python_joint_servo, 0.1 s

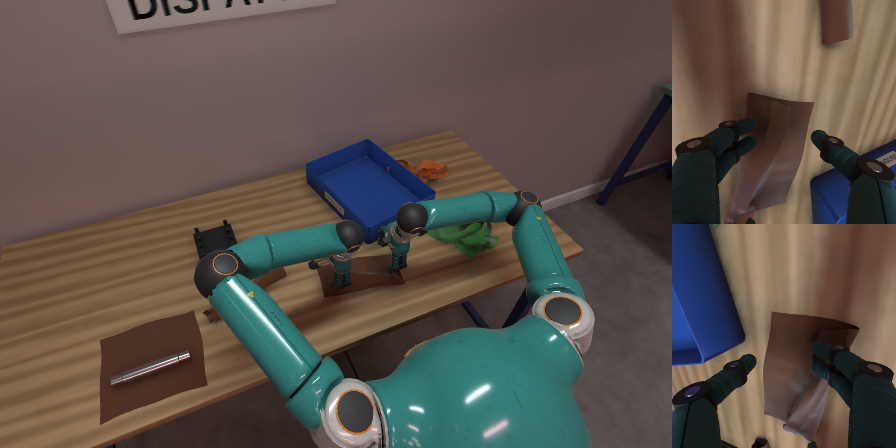R joints 102 53 -63 117 73 -94 -96, 498 -83 71, 34 0 -94, -94 -1 -34, 61, tips 0 -39 146, 12 38 147, -12 39 147. L joints 127 57 -95 116 -96 73 89, 499 82 72, 34 1 -94, 94 1 34, 60, tips 0 39 146, 12 -38 147, -12 -39 147. Torso joints 410. Base. Camera -138 345 977, 64 -27 -72, -38 -93 1
right.servo_j([1.787, 0.933, -1.108, 2.043, 1.281, -1.648, -1.679])
right.gripper.move(0.061)
right.move_thumb(0.000, -0.039, 0.146)
right.move_index(0.012, 0.038, 0.147)
right.move_middle(-0.012, 0.039, 0.147)
left.servo_j([2.225, 0.994, -1.652, 2.033, -1.670, 1.268, 1.559])
left.gripper.move(0.060)
left.move_thumb(0.000, 0.039, 0.146)
left.move_index(0.012, -0.038, 0.147)
left.move_middle(-0.012, -0.039, 0.147)
torso.move(0.410)
base.move(0.000, 0.000, 0.000)

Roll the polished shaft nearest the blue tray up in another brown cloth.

right.servo_j([1.787, 0.933, -1.108, 2.043, 1.283, -1.648, -1.679])
right.move_thumb(0.000, -0.039, 0.145)
left.servo_j([2.234, 0.995, -1.661, 2.032, -1.664, 1.262, 1.557])
left.move_index(0.012, -0.037, 0.147)
